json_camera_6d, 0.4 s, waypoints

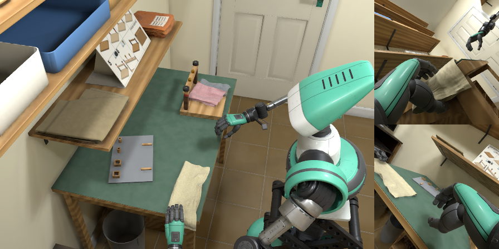R 169 53 1711, -56 72 42, -78 -28 -56, 29, tips 15 25 124, 21 69 125, 4 69 125, -12 69 121, -27 71 110. L -33 387 1506, 0 -36 93, -1 93 36, 72, tips 15 -3 124, 21 -90 125, 4 -91 125, -12 -90 121, -28 -94 107. Base. Camera 1286, 0 -74 -67
{"right": {"position": [0.169, 0.053, 1.711], "rotation": [0.288, 0.642, -0.710, -0.778, -0.276, -0.565], "gripper": 0.029, "thumb": [0.015, 0.025, 0.124], "index": [0.021, 0.069, 0.125], "middle": [0.004, 0.069, 0.125], "ring": [-0.012, 0.069, 0.121], "little": [-0.027, 0.071, 0.110]}, "left": {"position": [-0.033, 0.387, 1.506], "rotation": [1.000, 0.011, 0.009, -0.014, 0.934, 0.357], "gripper": 0.072, "thumb": [0.015, -0.003, 0.124], "index": [0.021, -0.090, 0.125], "middle": [0.004, -0.091, 0.125], "ring": [-0.012, -0.090, 0.121], "little": [-0.028, -0.094, 0.107]}, "base": [0.000, 0.000, 0.000]}

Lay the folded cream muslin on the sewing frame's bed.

{"right": {"position": [0.169, 0.053, 1.711], "rotation": [0.288, 0.642, -0.710, -0.778, -0.276, -0.565], "gripper": 0.029, "thumb": [0.015, 0.024, 0.125], "index": [0.021, 0.069, 0.125], "middle": [0.004, 0.069, 0.125], "ring": [-0.012, 0.069, 0.121], "little": [-0.027, 0.071, 0.110]}, "left": {"position": [-0.032, 0.384, 1.483], "rotation": [0.999, 0.031, -0.010, -0.026, 0.939, 0.343], "gripper": 0.050, "thumb": [0.015, -0.016, 0.124], "index": [0.021, -0.079, 0.125], "middle": [0.004, -0.080, 0.125], "ring": [-0.012, -0.078, 0.121], "little": [-0.028, -0.080, 0.109]}, "base": [0.000, 0.000, 0.000]}
